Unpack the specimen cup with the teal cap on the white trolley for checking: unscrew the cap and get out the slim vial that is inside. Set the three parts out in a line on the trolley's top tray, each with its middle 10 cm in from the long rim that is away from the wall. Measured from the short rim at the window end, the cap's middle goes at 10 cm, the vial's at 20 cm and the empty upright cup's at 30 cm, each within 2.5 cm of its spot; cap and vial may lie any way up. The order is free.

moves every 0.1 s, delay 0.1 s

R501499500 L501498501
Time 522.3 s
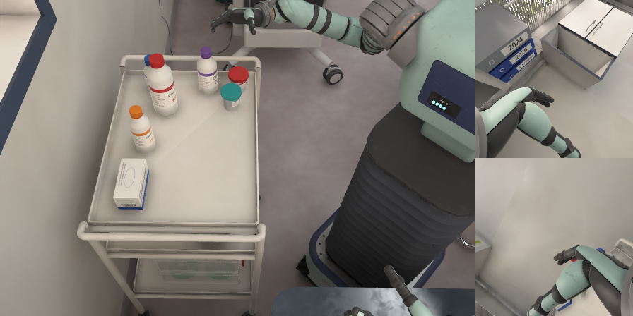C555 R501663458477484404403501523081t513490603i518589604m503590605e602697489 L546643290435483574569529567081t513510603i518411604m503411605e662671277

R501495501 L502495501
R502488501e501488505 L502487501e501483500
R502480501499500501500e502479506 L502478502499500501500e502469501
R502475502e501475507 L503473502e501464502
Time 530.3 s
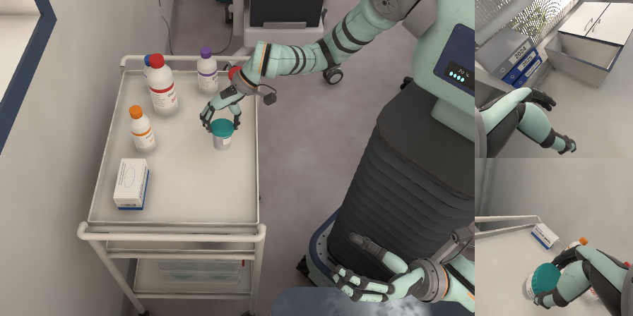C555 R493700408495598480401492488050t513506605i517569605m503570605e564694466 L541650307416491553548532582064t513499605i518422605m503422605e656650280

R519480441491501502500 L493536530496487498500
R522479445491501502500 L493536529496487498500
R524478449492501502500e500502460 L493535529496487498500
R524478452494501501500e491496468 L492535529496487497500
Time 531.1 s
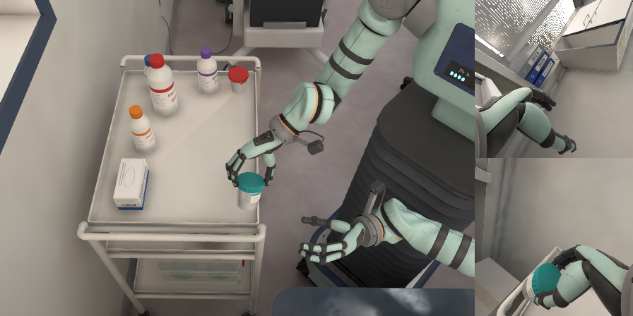C555 R509683359488592462401485496050t512506604i517569605m503570605e557695430 L532681330402501518517540590064t513499605i518422605m504422605e640680307

R509488463499501499500e481483473 L478507509
R506491474e488487481 L480503507500499500500
R504494485e492491490 L481502506
L481502505500499499500
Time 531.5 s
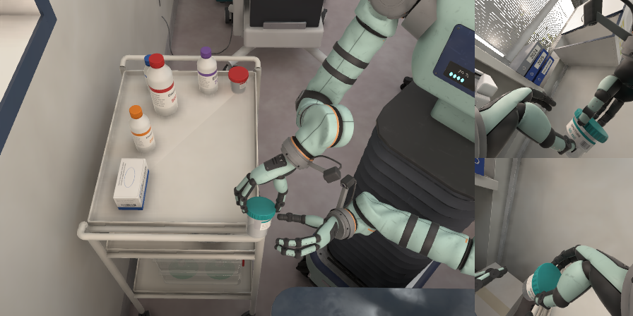C555 R512678341488591461401486498050t512506604i517569605m503570605e549688417 L520686335401501514513540591064t513499605i518422605m504422605e628680317

L482502505
L485501504
L491501502
R501498500
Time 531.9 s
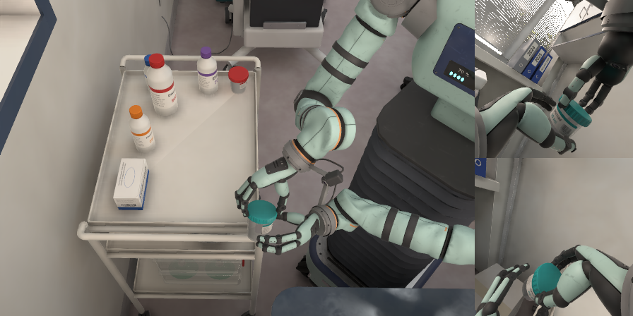C555 R512678341488591461401486497050t512506604i517569605m503570605e548688417 L512687337401502513513540591064t513499605i518422605m504422605e622678322

hold
hold
hold
L501498501
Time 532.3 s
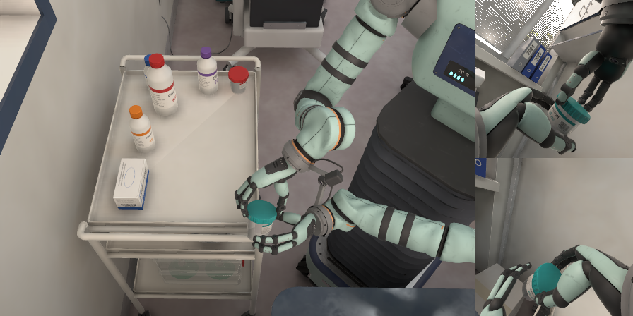C555 R512678341488591461401486497050t512506604i517569605m503570605e548688417 L512688337401502513513540591064t513499605i518422605m504422605e621678322

hold
L502497501
L502496501
hold
hold
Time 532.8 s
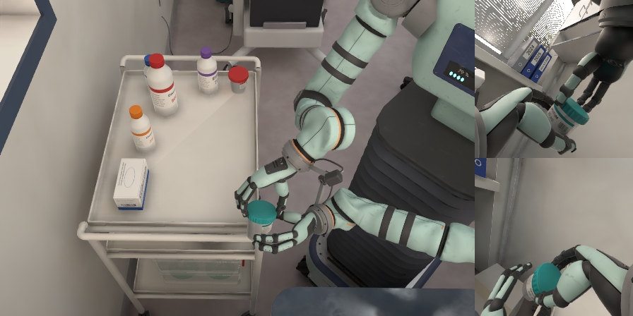C555 R512678341488591461401486497050t512506604i517569605m503570605e548688417 L512687337401502513513540591064t513499605i518422605m504422605e622679322

hold
Lt500497500i500505500m500505500
hold
Lt500497500i500504500m500505500
Lt500497500i500505500m500505500
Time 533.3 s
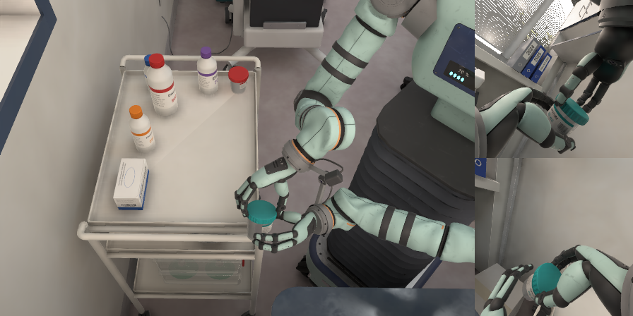C555 R512678341488591461401486497050t512506604i517569605m503570605e548688417 L512687337401502513513540591057t513497605i518427605m504427605e622679322

Lt500497500i500505500m500505500
Lt500497500i500505500m500505500
Lt500497500i500505500m500505500
Lt500497500i500505500m500505500
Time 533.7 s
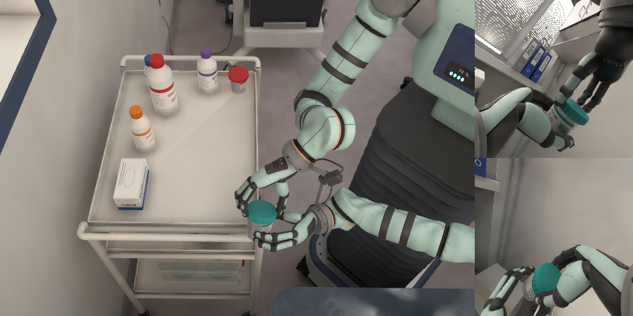C555 R512678341488591461401486497050t512506604i517569605m503570605e548688417 L512687337401502513513540591049t513494605i518432605m504432605e622679322

Lt500497500i500505500m500505500
Lt500496500i500505500m500505500
Lt500500499i500501500m500501500
Lt500488499i500507499m500503499
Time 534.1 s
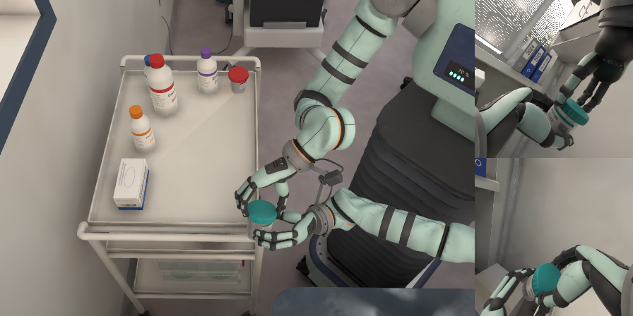C555 R512678341488591461401486497050t512506604i517569605m503570605e548688417 L512687337401502513513540591043t513493605i518437606m504437606e622679322

Lt501475496i500515496m500507497
Lt502467492i499521494m500511496
R501498500501499501500
R501498500501496502500 Lt503467491i499522493m500513496
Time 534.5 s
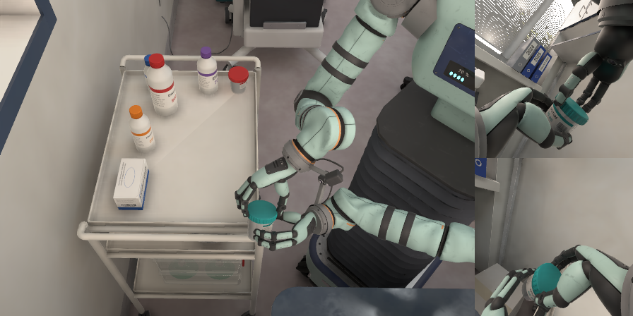C555 R512678341488591461401486497050t512506604i517568605m503569605e548688417 L512687337401502513513540591039t513489604i517438605m503438605e621678322

R501498501501493503500
R500499501501491504500
R500499501501489505500
R501498501501487506500
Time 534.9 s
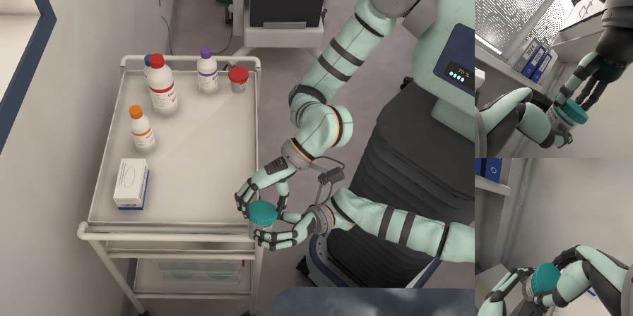C555 R512678341489592461403482486050t515506604i517568605m503569605e545687420 L512687337401502513513540591039t513490605i517438605m503438605e621678323

R501498501502485507500
R501499501502483507500t495535493m502490498e477488524
R501498500502481508500 Lt500466490i500521494m501511497
R501498500502480509500t493535492
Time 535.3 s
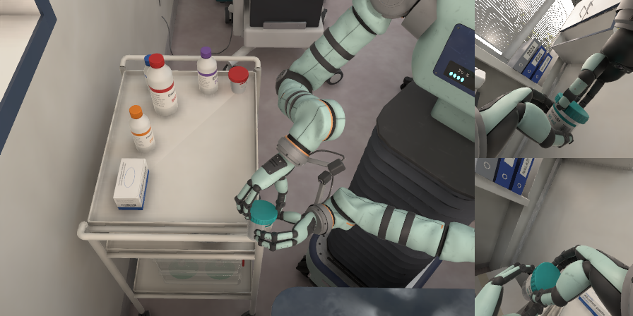C555 R512678341488592461411473464050t518506604i516569605m502568605e538684429 L512687337401502512512540591038t514490605i517439604m503440604e621679323

R502498501502478509500
R503499501503476509500t491535492
R502498500502481508500
R502498500 Lm500509498
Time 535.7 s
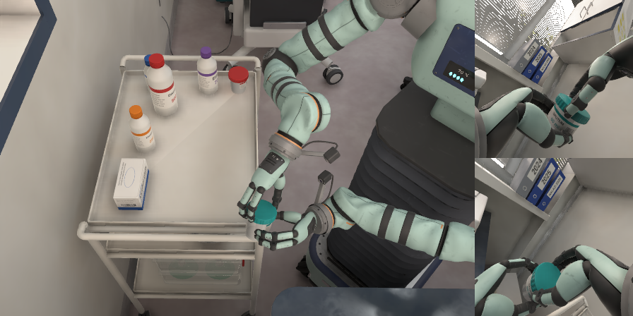C555 R512678341488591461432464436050t517506604i516569605m502568605e529676441 L512687337401502512511540591037t514490605i517440604m503441604e622679323

Rt490535492
R502498499500497501500
hold
Rt502534493m502487497
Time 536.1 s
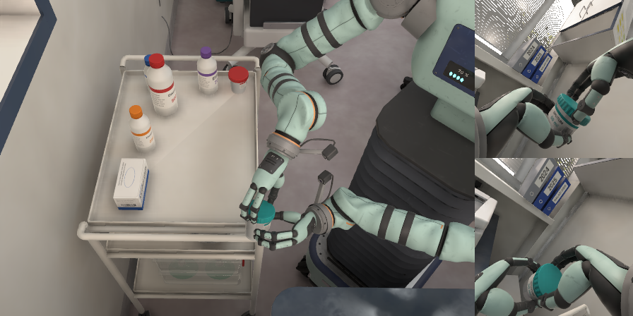C555 R513678341488591461434463434050t506507604i518568605m504571605e528675442 L512687337401502512512540591038t512489605i517439605m503440605e621679323

R501498501501495502500t506533494m501486497
R501498501502487506500e489485512 L502499499499502499500
R501499501503477510500t508534493 L502498499499504498500
R502498500504467514500 L502498499500506498500
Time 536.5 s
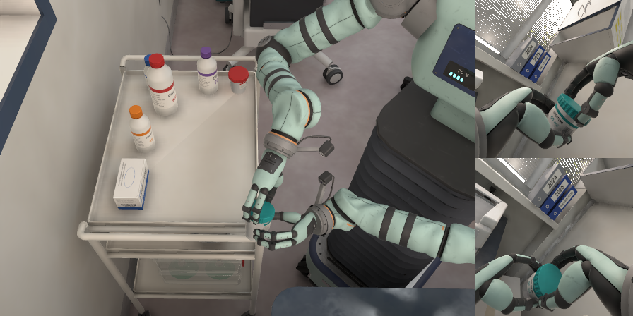C555 R513678341488592462452461421050t507506604i518568605m504570605e524669447 L512687337401504515516541590038t512489604i517439605m503440605e622678321

R502498501505459516500 L502498499500507498500
R502499501505455518500 L501498499499507497500
R500498501505455519500e481452500 L501498499499508497500e501490486
R498497501505457518500t505535493m500488498 L501497499499508497500
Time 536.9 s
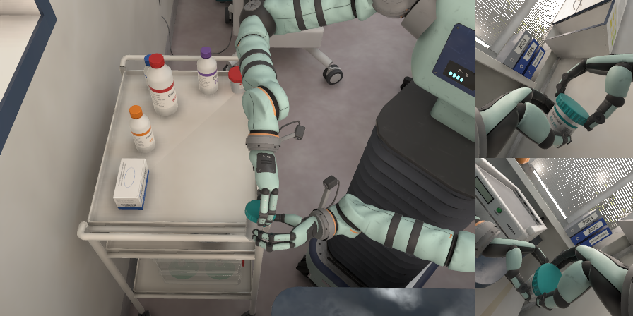C555 R513679342488592462521465409051t510506604i518568605m504570605e514648452 L512687337404508526527541587038t512489604i517439605m503439605e623676315

R499496500505456518500 L501497499499507497500
R501497500505454519500 L502498499499508497500
R502497500506453519500 L502498499499508497500
R501497500506453519500 L502498499499508497500
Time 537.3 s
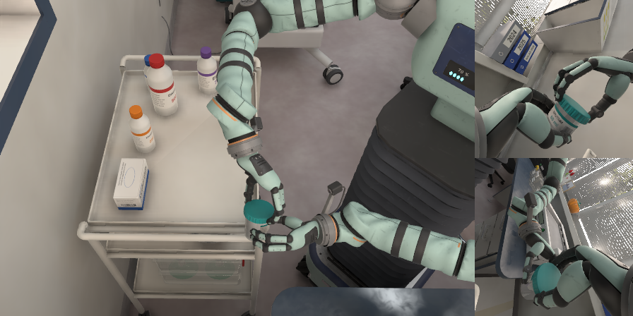C555 R512678342488591461581486443051t513506605i518568605m504569605e512645441 L512687337408513536539540583038t512489604i517438605m503439605e624672310

R501497500506453520500 L502497499498508497500
R501497500506454520500 L502497500499508497500
R501497500506454520500 L502498500499508497500
R501497499507454521500 L501498500499508497500
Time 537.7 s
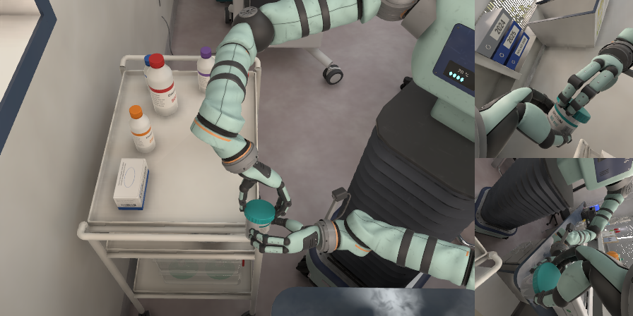C555 R512678342489591460599513501050t514506605i518569605m504569605e512641428 L512687336413518545549539578038t513489604i517438605m503439605e624669306

R501497499507454521500 L501497500499508497500
R501497499506453521500 L502497500498508497500
R501496500505458519500 L501498500498507497500t500468491i500522493m501511497
R501496500505466515500 L501498501499505497500
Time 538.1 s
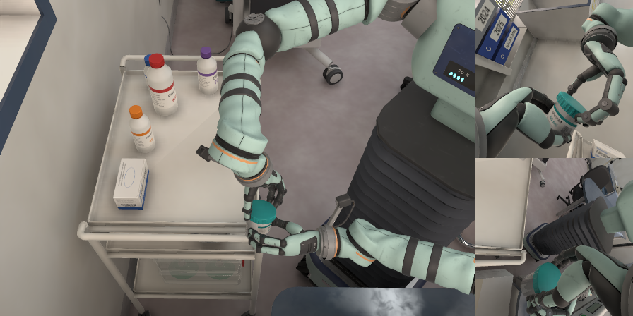C555 R512678342489591460567536564050t513506605i518569605m504570606e513634414 L512687336419523555559538571038t513489604i517438605m503439605e624665303

R501494500504477511500 L501498501500503498500
R502493502 L501498501500502500500
R502493503500498502500
hold
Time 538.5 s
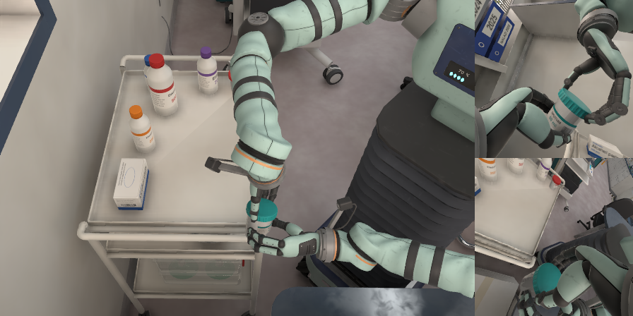C555 R512676343488591461542540581050t512506605i518568605m504570606e514631411 L512687336423524558563537568038t511489604i516438605m503438605e624663301

hold
hold
L502498500
R502497501500501499500 Lt504468491m501512496
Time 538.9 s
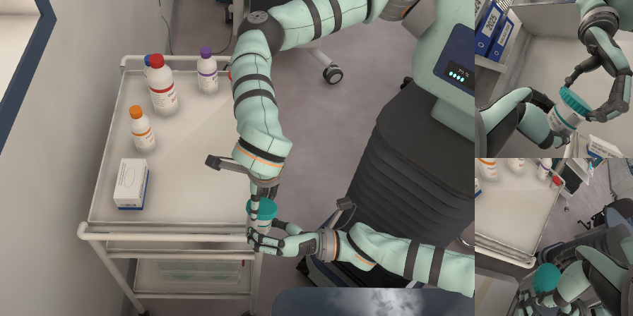C555 R512676343488591461542540581050t512506605i518568605m504570606e514631411 L512687336422524558563537568038t510489604i517439605m503438605e624663301

R501490507500507497500
R499484514499514495500
R496490519497528490500
R492501521496541486500
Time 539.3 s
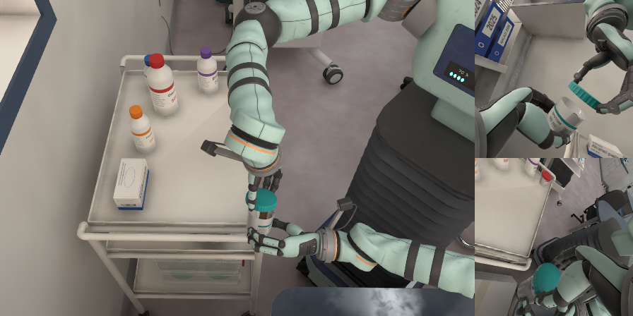C555 R512672346487591462558538572050t512506605i518568605m504570606e513628414 L512687336422524558563537568038t510489604i517439605m504439605e624663301

R489512521496546484500 Lt505468491m500512496
R488518520496548483500
R489521519495549484500
R489522518495550485500t504535493m500488497
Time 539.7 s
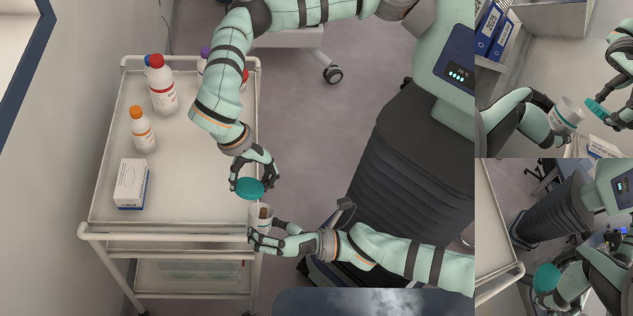C555 R507678356483593467597522512050t512506604i518568605m504570606e510634432 L512687336422524558563537568038t512489604i517439605m503439605e624663301

R489522517494550486500
R490522517493549487500
R490523517493549488500e511508546
R490524517494550488500e511502540
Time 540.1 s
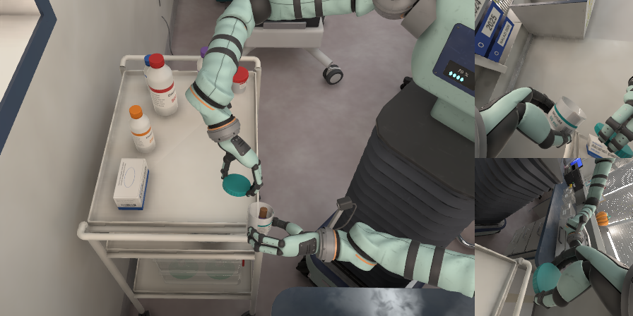C555 R501690364479594474573497432050t514506605i517568605m503569605e514642458 L512687337422524558563537568038t512489604i517439605m503439605e624663301

R490525516495550488500
R490525516496550489500
R491525514497548489500e511514518
R493524513497546489500e516536513
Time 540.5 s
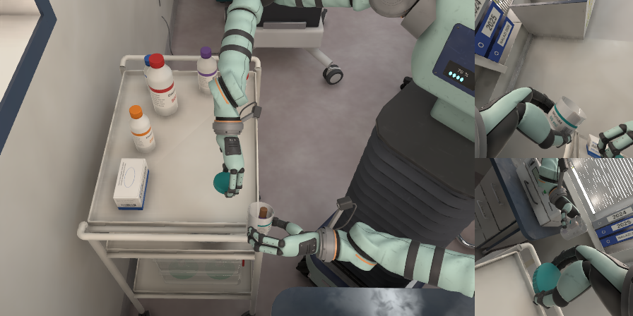C555 R496702372481597485505485401050t514506605i517568605m503569605e519643469 L512687337422524558563537568038t512489604i517439605m503439605e624663301

R491526514499548489500t501535492e520547507
R488529515500550489500
R488532515502544490500
R490535514503534491500
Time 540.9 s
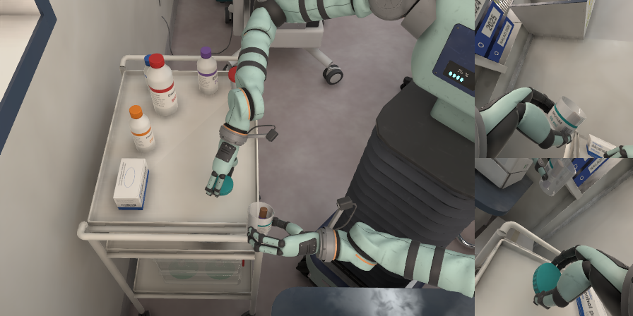C555 R492713378490599494444489418050t513506605i517568605m503569605e525658471 L512687337422524558563537568038t512489604i517439605m503439605e624663301

R493532511504520493500
R496525507503509495500
R499514504502503498500
hold
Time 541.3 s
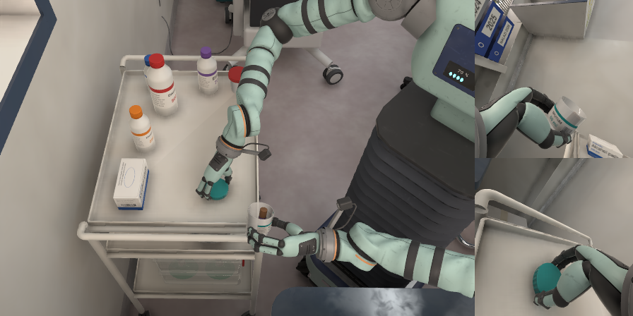C555 R489726382500600499424500435050t513506605i517568605m503569605e530669467 L512687336422524558563537568038t512489604i517439605m503439605e624663301

R501501501
hold
R501499500500500500500
hold
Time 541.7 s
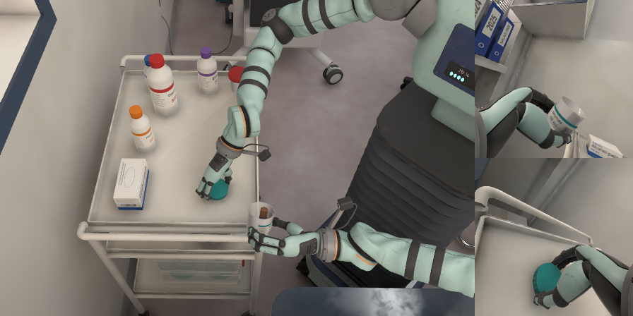C555 R489726382500600500424500436050t513506604i518568605m503570605e530669467 L512687337422524558563537568038t512489604i517439605m503439605e624663301

hold
hold
hold
R501498500
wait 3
Rt500521497i500486498m501493499
Rt500504500i500498500m500499500 Lt504467491
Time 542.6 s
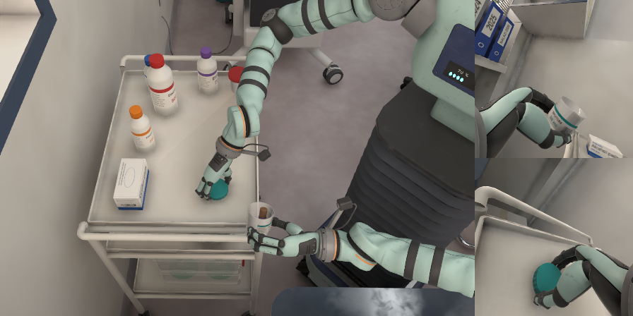C555 R489726382500600500424500436050t513506604i517568605m503570605e530669467 L512687337422524558563537568038t512489604i517439605m503439605e624663301

Rt500499500i500501500m500501500
Rt500499500i500502500m500502500
Rt500499500i500502500m500502500
Rt500499500i500502500m500503500
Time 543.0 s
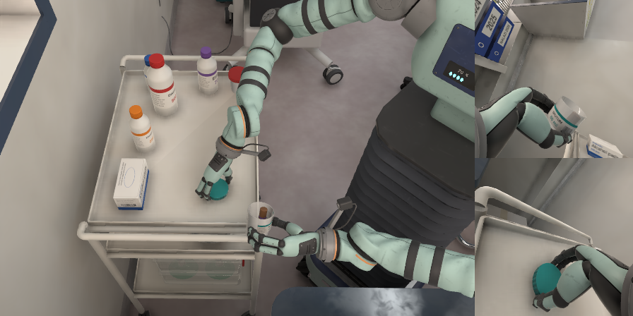C555 R489726382500600500424500436055t513503604i518570605m503571605e530669467 L512687337422524558563537568038t513489604i517439605m503439605e624663301

Rt500495500i500507500m500508500
Ri500507500m500510500
Rt500498500m500509500
hold
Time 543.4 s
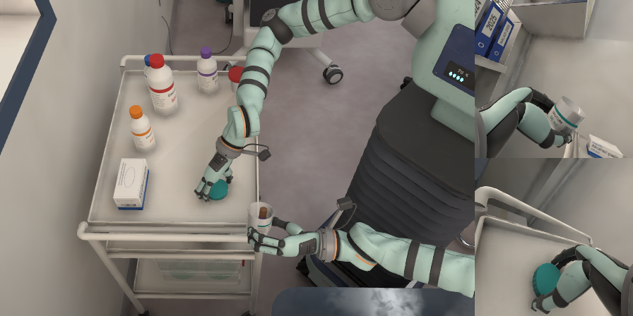C555 R489726382500600500424500436066t513499604i518577605m503578605e530669467 L512687337422524558563537568038t513489604i517439605m503439605e624663301

R502495499499500500500t500501500m501500500
R503486498495501498500m500498500
R505474495489503496500t500501500m500496500
R510463491480505493500
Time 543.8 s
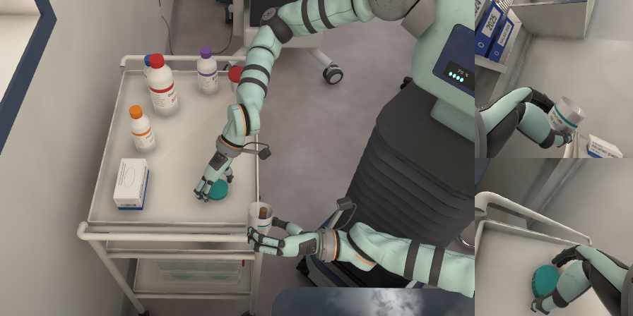C555 R489722381502600494423498437068t512499604i518578605m503581605e530667469 L512687336422524558563537568038t513489604i517439605m503439605e624663301

R513459489473506491500
R515463489470506490500
R517469488469506489500
R517472487468507489500
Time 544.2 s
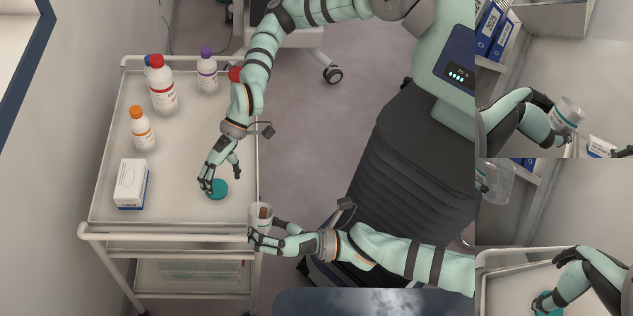C555 R495706375512588454416485448066t512500604i518578605m503579605e536669477 L512687337422524558563537568038t513489604i517439605m503439605e624663301

R518474487468507490500
R518475487468507490500
R518475485468507489500
R519475482468507489500
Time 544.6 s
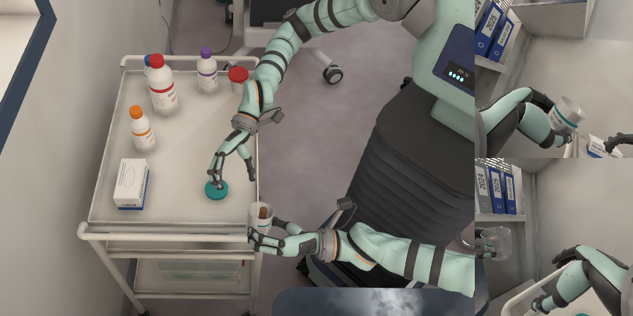C555 R502695368517560421409478464066t512500604i518578605m503579605e547679478 L512687337422524558563537568038t513489604i517439605m503439605e624663301

R519478476469507490500
R517481468473507491500
R515486463479505493500
R511492463487503496500
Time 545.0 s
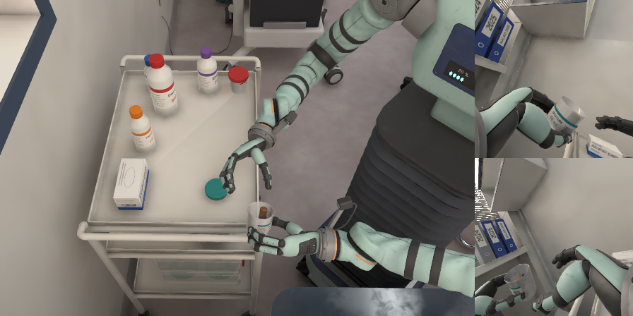C555 R508684357513517402403480484066t512500604i518578605m503579605e564695464 L512687337422524558563537568038t513489604i517439605m503439605e624663301

R508497466493502498500
R506499471
R505499480499500500500
R503498491
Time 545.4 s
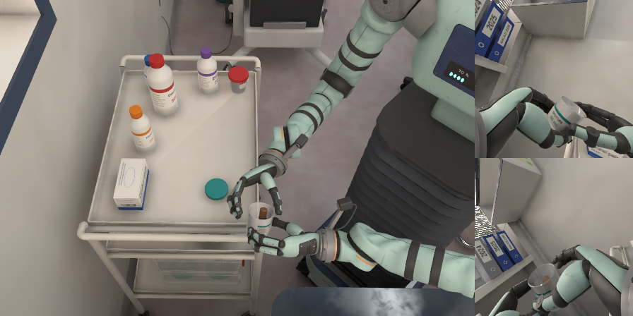C555 R512682341511503401402482489066t512500604i518578605m503579605e571700445 L512687336422524558563537568038t513489604i517439605m503439605e624663301

hold
hold
R501499501t500503500i500497500m500498500
Rt500509500i500492500m500493500
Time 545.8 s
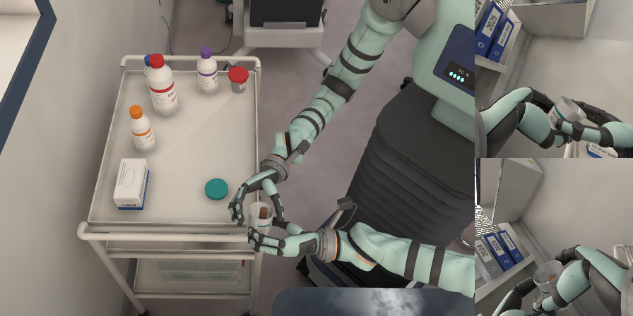C555 R512682339511503401402482489066t512500604i518578605m503579605e571700444 L512687336422524558563537568038t513489604i517439605m503439605e624663301

Rt500513500i500487500m500488500 Lt502467491i501522494
Rt500513500i500487500m500488500
Rt500512500i500488500m500488500
Rt500502500i500499500m500501500
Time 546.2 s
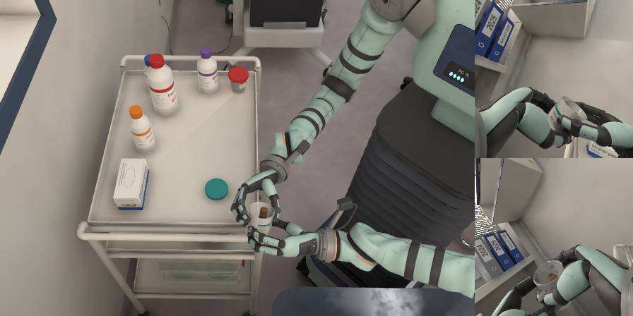C555 R512682339511503401402482489042t512511605i518565605m503567606e571700444 L512687336422524558563537568038t512489604i519439605m504439605e624663301

Rt501515498i499492499m500498499 Li498520494
Rt503528493i499485496m500493497
Rt503531491i499481495m500490497
Rt503532490i499479494m501488497
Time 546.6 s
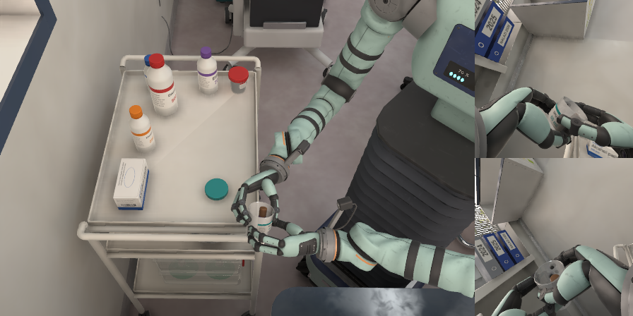C555 R512683339511503401402482489039t513514604i518564605m503567605e571700444 L512687337422524558563537568038t511489604i519439605m504439605e624663301

Rt503532490m501487498 Lt505467491
hold
hold
Lt504471493i499518495m500510497
